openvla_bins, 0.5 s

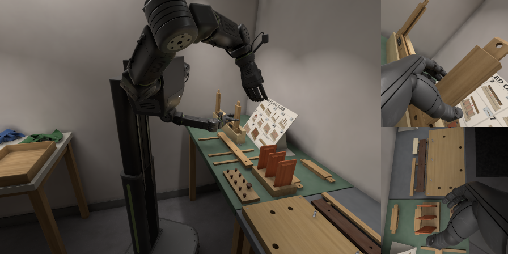R 261 -136 717, 61 38 70, -4 90 -44, 63, tips 13 1 104, 18 77 106, 3 77 106, -10 77 102, -23 78 90. L 304 -61 1337, 99 1 11, 10 42 -90, 61, tips 13 -3 104, 18 -77 105, 4 -76 106, -11 -76 102, -23 -76 91. Base. Camera 640, 0 -92 -39

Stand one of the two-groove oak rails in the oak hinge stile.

128 128 128 128 128 128 199 128 128 128 128 128 128 128 128 128 128 128 128 128 128 128 98 119 105 140 139 130 196 128 127 128 128 130 128 128 129 128 128 129 128 128 127 128 128 128 128
